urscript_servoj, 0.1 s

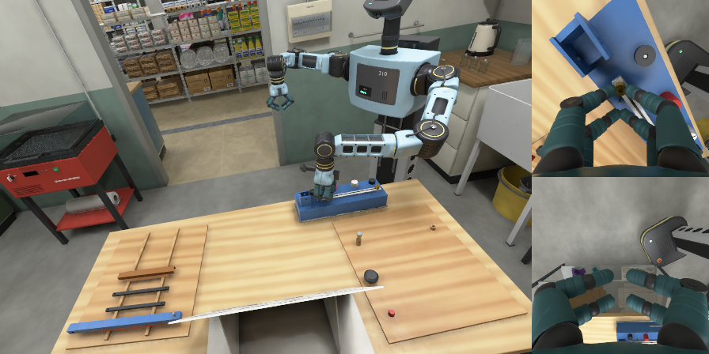R joints 95 87 -81 126 -81 101 70, 362 -340 235, 0 0 -100, -87 50 0, 13, tips 19 -15 109, 19 14 109, -19 15 109, -19 -15 109. L joints 71 28 -73 76 -108 93 -108, 548 140 93, 0 0 -100, -89 -45 0, 10, tips 19 13 130, 19 -13 130, -19 -6 128, -19 6 128. Torso joints 715. Base. Camera 1083 678 770, -39 -70 -60, -81 57 -14
servoj([1.6565, 1.5157, -1.4063, 2.1937, -1.4211, 1.7675, 1.2169]) # right
rq_move(226) # right
set_thumb([0.019, -0.015, 0.109]) # right
set_index([0.019, 0.014, 0.109]) # right
set_middle([-0.019, 0.015, 0.109]) # right
set_ring([-0.019, -0.015, 0.109]) # right
servoj([1.2351, 0.4801, -1.2764, 1.3270, -1.8910, 1.6244, -1.8848]) # left
rq_move(233) # left
set_thumb([0.019, 0.013, 0.130]) # left
set_index([0.019, -0.013, 0.130]) # left
set_middle([-0.019, -0.006, 0.128]) # left
set_ring([-0.019, 0.006, 0.128]) # left
set_torso([0.715])
set_base([0.000, 0.000, 0.0000])

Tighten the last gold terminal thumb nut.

servoj([1.6566, 1.5166, -1.4062, 2.1944, -1.4208, 1.7675, 1.2167]) # right
rq_move(227) # right
set_thumb([0.019, -0.014, 0.109]) # right
set_middle([-0.019, 0.014, 0.108]) # right
set_ring([-0.019, -0.014, 0.108]) # right
servoj([1.2549, 0.4782, -1.2974, 1.2997, -1.8684, 1.6052, -2.1985]) # left
rq_move(255) # left
set_thumb([0.019, 0.004, 0.127]) # left
set_index([0.019, 0.002, 0.124]) # left
set_middle([-0.019, 0.002, 0.124]) # left
set_ring([-0.019, -0.002, 0.124]) # left
set_base([0.000, 0.000, -0.0002])
